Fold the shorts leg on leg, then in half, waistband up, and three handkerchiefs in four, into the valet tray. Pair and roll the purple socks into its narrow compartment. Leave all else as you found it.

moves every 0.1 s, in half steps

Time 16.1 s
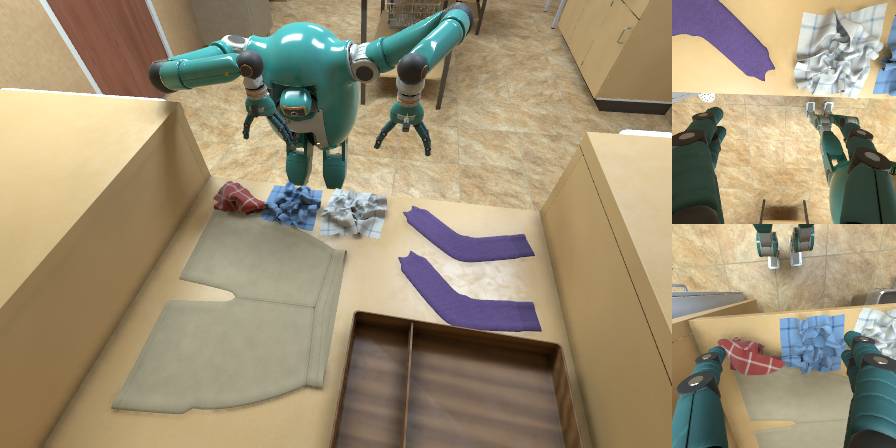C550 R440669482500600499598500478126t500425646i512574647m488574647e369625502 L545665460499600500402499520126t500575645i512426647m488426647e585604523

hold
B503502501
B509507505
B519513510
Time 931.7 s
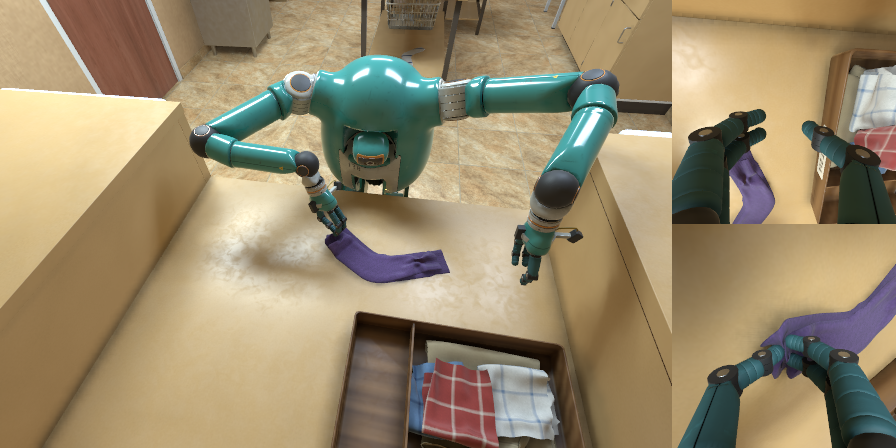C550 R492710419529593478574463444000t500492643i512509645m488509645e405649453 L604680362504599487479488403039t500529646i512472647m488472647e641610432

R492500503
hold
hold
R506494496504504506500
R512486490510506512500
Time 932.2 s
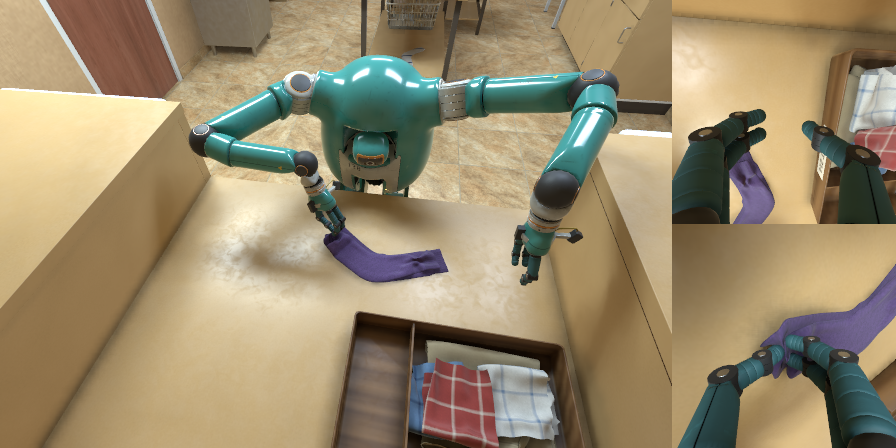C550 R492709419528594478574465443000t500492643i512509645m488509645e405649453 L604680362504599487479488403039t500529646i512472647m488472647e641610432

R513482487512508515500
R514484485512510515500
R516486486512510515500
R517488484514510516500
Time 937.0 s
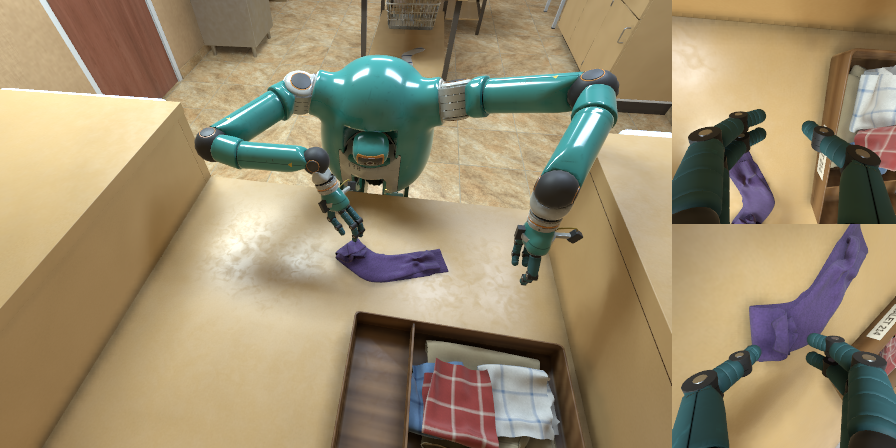C550 R503699407534588468564453440050t500466646i512533646m488532646e412646445 L604680362504599487479488403039t500529646i512472647m488472647e641610432

hold
R500502500t500501500m500499500
R497508501502500501500t500502500i500499500
R496516503504498504500t500507499i500495500m500495500
R496522503506498505500t500504500m500496500
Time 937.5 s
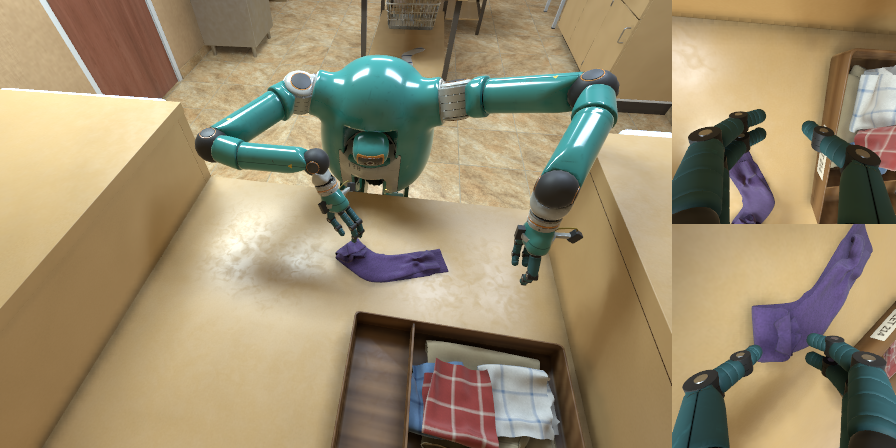C550 R503701407533589469565455439046t500468645i512532646m488531646e412647445 L604680362504599487479488403039t500529646i512472647m488472647e641610432

R496524503504498504500t500505500i500495500m500495500
R495526502504500504500i500496500m500496500
R496524500505500507500t500504499
R498524499505498507500t500503500i500498500m500497500
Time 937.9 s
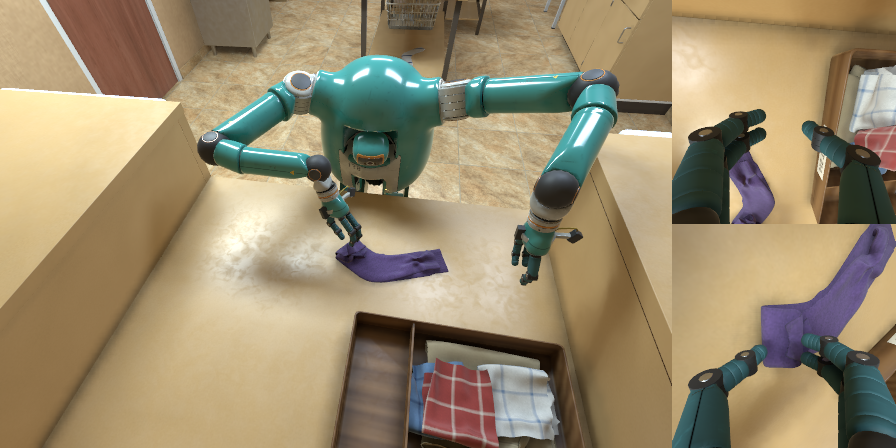C550 R502706407530592473567460438036t500473645i512527646m488526646e413649444 L604680362504599487479488403039t500529646i512472647m488472647e641610432

R500526500504498504500t500505499i500497499m500497499
R502526501t500513497i500490498m500490498
R503524499t500501500i500499500m500499500
R504522497t500507498i500494499m500494499
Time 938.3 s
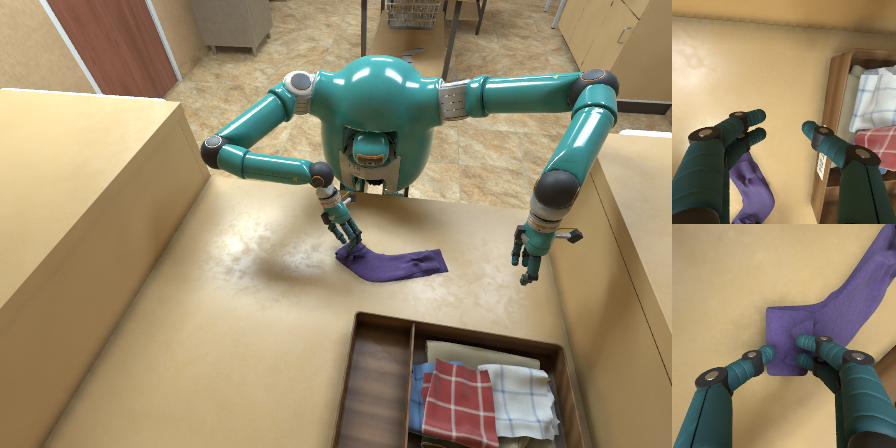C550 R502712407528593475569463438021t500482643i512521645m488520645e415652443 L604680362504599487479488403039t500529646i512472647m488472647e641610432

R504520496t500494502i500502501m500503501
R502512496i500502501
hold
hold
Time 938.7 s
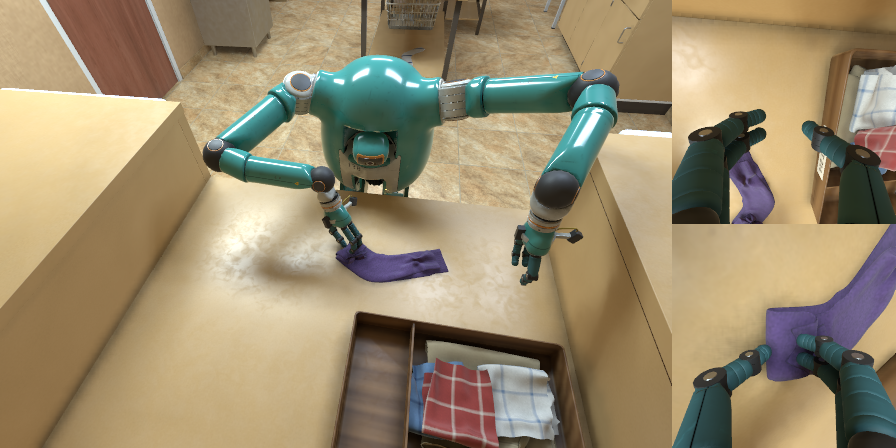C550 R503714407528593475569462438028t500477645i512522646m488522646e415654443 L604681362504599487479488403039t500529646i512472647m488472647e641610432

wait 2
R501502498
hold
R502502501
R502502501
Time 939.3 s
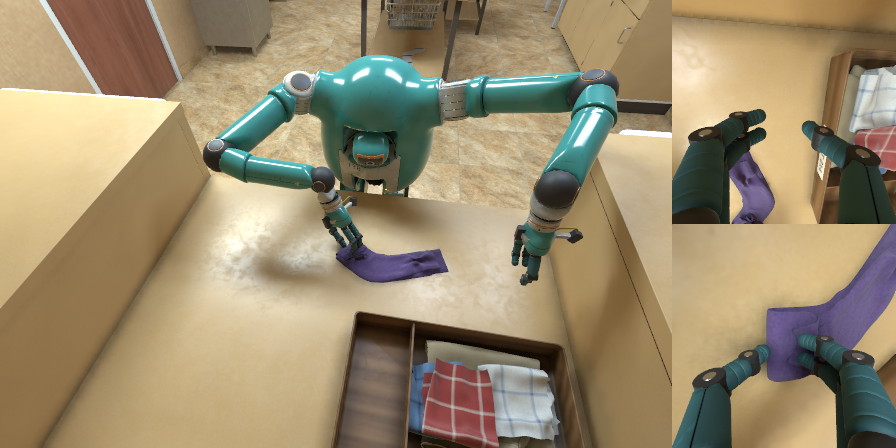C550 R503715407528593475569462438029t500476645i512523646m488522646e415654443 L604680362504599487479488403039t500529646i512472647m488472647e641610432

R500504500
R501504498
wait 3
R501504498503500504500t500498501
R501504498507500508500
